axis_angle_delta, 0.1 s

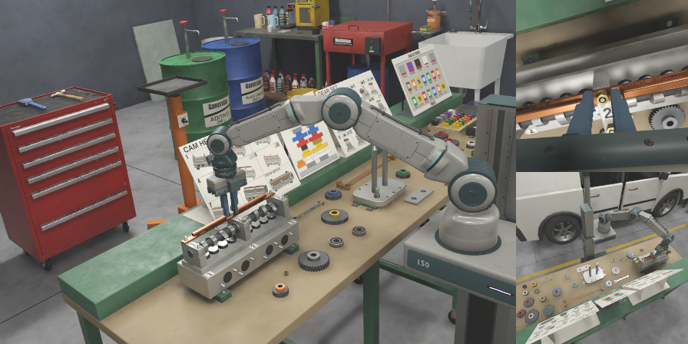R 372 -587 185, -1 0 -100, -99 15 1, 20. Base. Camera 1279 484 906, -64 -66 -40, -69 72 -9

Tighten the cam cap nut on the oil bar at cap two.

position: -0.1 0.0 0.0; rotation: 0.03 -0.02 1.00 9.3
base: 0.0 0.0 0.0
